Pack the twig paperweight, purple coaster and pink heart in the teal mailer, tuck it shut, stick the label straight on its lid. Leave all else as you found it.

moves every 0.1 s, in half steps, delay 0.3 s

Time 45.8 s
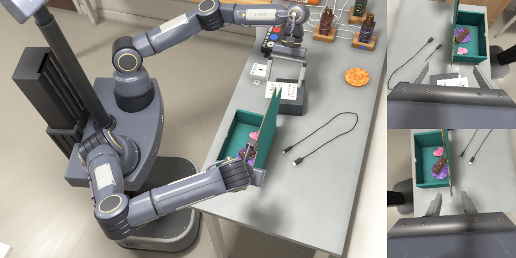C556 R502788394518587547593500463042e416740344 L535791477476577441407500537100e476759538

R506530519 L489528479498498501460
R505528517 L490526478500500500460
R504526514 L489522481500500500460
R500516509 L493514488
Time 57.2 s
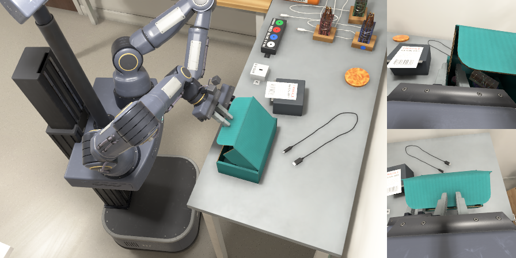C556 R488792443562574476464500407018e432710392 L506810466591527468467497406018e470748545

L460472513500526524540
L472466510500528526535
L488456507500528526500
L504450505499528527500
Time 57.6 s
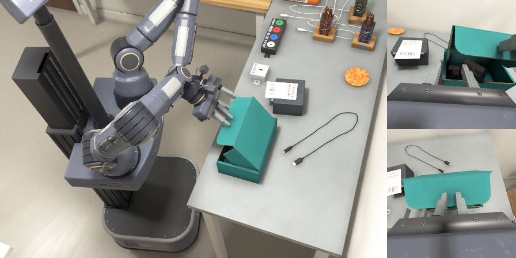C556 R488792443563574475464500407018e432710392 L492804471581539456455491411059e456732556

L523446497499528529500
L538446488501528528500
L550450474500528526500
L554460463499528527500
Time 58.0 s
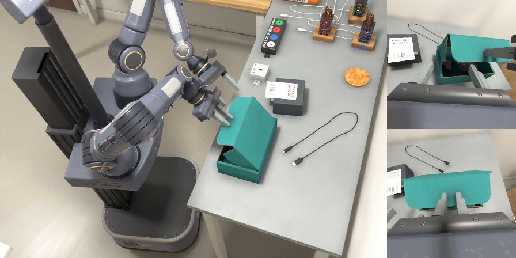C556 R488792443563574476464500407018e432710392 L492796472563552442442482420080e435717561

L552474453499528527500e559508461
L545490448500528526500e577526466
L537506445500528526500e584538463
L528514440499528527500
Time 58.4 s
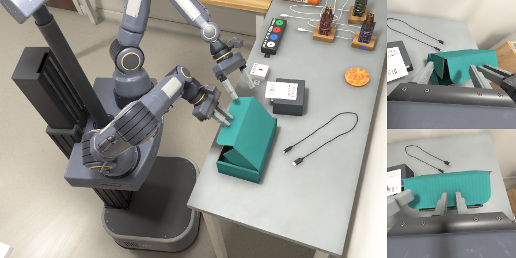C556 R488792443562574476464500407018e432710392 L503786466539562432432469434080e430709553

L521520438499526527500
L517524438500526524500
L512530438500526524500
L508532442500526524500
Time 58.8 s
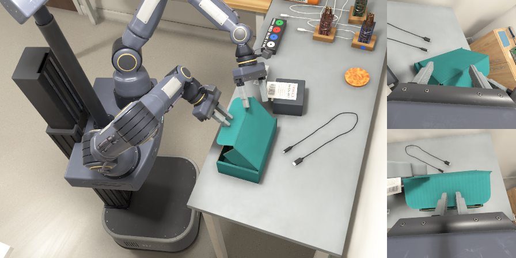C556 R488792443562574476464500407018e432710392 L512788452507567426427452451080e453719542

L503532446500528526500
L500530450500526526500
L495530459500526524500
L489528470500524524500
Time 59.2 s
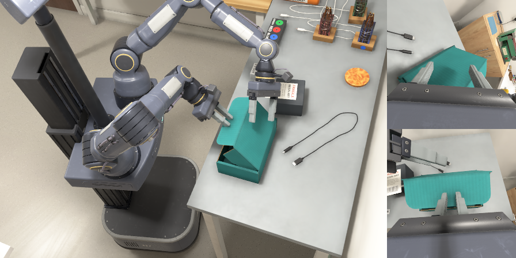C556 R488792443562574476464500407018e432710392 L514796439478565428429438466080e469734528

L477526488499518518500
R497502499499500498500 L470520502500510509500
R496512502497500493500 L475512509497504499500
R494526502494498487500 L485506506496502491500
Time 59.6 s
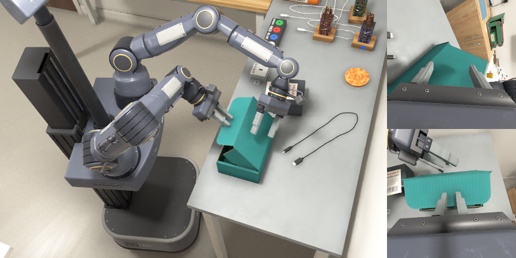C556 R488792443562574476464500407018e432710392 L512802432455560434436426477080e476748516

R496532502494498485500 L489506505496502486500
R498532501494500485500 L488508503498502486500
R501532497493500483500 L486508504498502486500e496492521
R503532497494500481500 L486508504496502486500
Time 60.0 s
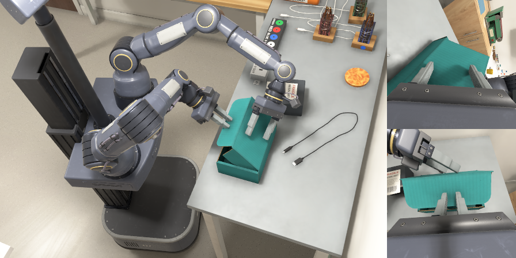C556 R487797443568568474464500407018e436711396 L509804433456560433432429481080e475746519

R503532497494500481500 L485510506495502485500
R503532497492500482500 L485512505496502482500
R506534498492500482500 L483514505498504479500
R506530498493500483500 L483516505498504479500
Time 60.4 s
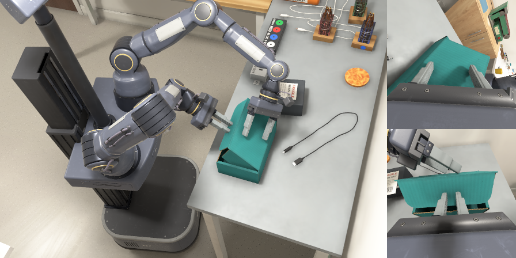C556 R487803443576559471464500407018e441715402 L507805434462562432425436484080e474744523

R503518497 L486512504497502488500
L490508502
hold
hold
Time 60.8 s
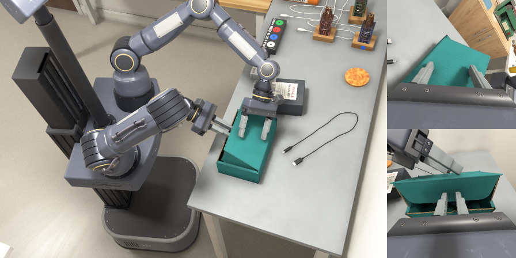C556 R488810443582547469465500406018e449722411 L505807435471565430416448487080e472740528

R500506500500500496500 L492510501502502495500
R498512501499500494500 L488512503500502489500
R494516501498500496500 L489514505499502487500
R494514501498502496500 L489514505499502487500
R492514501 L490512502499502487500
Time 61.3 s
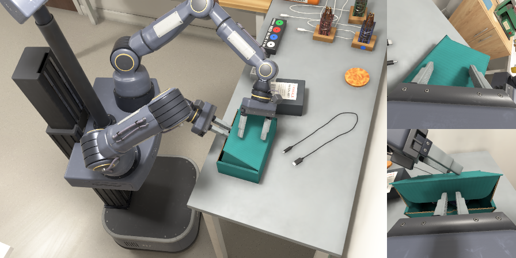C556 R488811443583546469465500406018e452725414 L504808435473566430413451488080e471739530

R488512503 L490512502499502487500
R485506505 L490516502498502481500
R484498503498500501500 L488518503496502476500
R480480489499494503500 L488518503494502472500
